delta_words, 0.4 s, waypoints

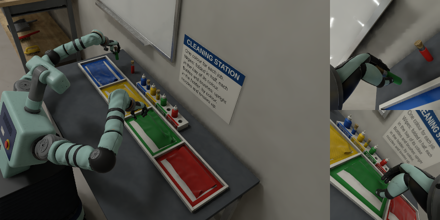R -65 908 918, 5 100 4, 81 -7 58, 27, tips 13 19 104, 18 59 105, 3 59 105. L -261 952 1556, 16 97 17, -67 23 -70, 15, tips 13 -24 104, 17 -52 105, 3 -52 105. Base. Camera 1066, 5 68 73, 100 -7 0

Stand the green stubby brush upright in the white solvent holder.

R right 1 close 1t500500500i500500500m500500500 L right 62 up 4 near 136 tipnear 1 cw 10 tipleft 1 close 15t501486496i500509497m500504498 B500500500
